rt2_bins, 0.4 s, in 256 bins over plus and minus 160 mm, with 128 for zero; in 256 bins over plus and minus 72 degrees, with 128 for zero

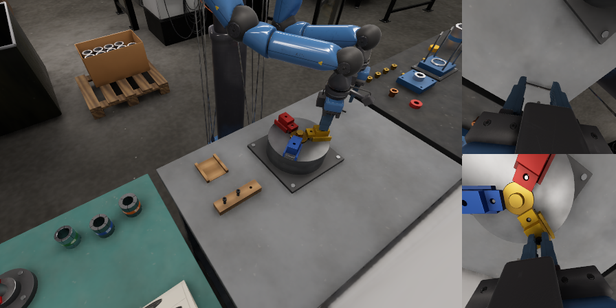R 459 223 140, 0 0 -100, -90 44 0, 12. L 300 376 118, 0 0 -100, -59 -81 0, 46. Base. Camera 1010 -177 715, -64 10 -76, 17 99 -1

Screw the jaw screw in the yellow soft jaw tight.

0 128 128 128 128 128 125 194 128 128 128 128 128 128 131 128 128 128
